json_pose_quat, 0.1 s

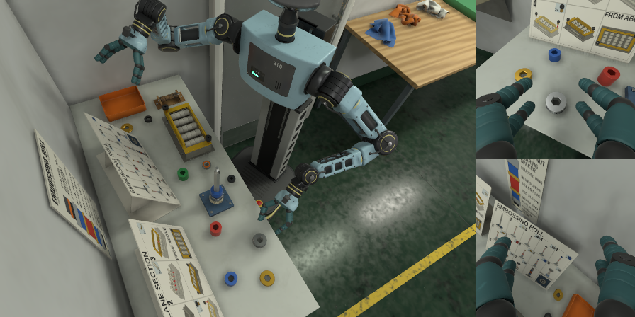R 505 -334 1227, 81 4 -58, 26 -92 29, 112, tips 19 -66 131, 19 66 131, -19 66 131, -19 -66 131. L 459 318 889, 83 0 -55, 1 -100 1, 59, tips 19 38 131, 19 -38 131, -19 -37 131, -19 37 131. Base. Camera 872 422 1893, -46 -31 -83, -64 76 7
{"right": {"position": [0.505, -0.334, 1.227], "rotation": [0.071, 0.871, 0.184, 0.451], "gripper": 0.112, "thumb": [0.019, -0.066, 0.131], "index": [0.019, 0.066, 0.131], "middle": [-0.019, 0.066, 0.131], "ring": [-0.019, -0.066, 0.131]}, "left": {"position": [0.459, 0.318, 0.889], "rotation": [0.002, 0.881, 0.007, 0.473], "gripper": 0.059, "thumb": [0.019, 0.038, 0.131], "index": [0.019, -0.038, 0.131], "middle": [-0.019, -0.037, 0.131], "ring": [-0.019, 0.037, 0.131]}, "base": [0.000, 0.000, 0.000]}

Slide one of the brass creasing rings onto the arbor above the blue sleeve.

{"right": {"position": [0.506, -0.345, 1.203], "rotation": [0.026, 0.877, 0.148, 0.456]}, "left": {"position": [0.459, 0.319, 0.889], "rotation": [0.002, 0.881, 0.008, 0.473], "gripper": 0.060, "middle": [-0.019, -0.038, 0.131], "ring": [-0.019, 0.038, 0.131]}}
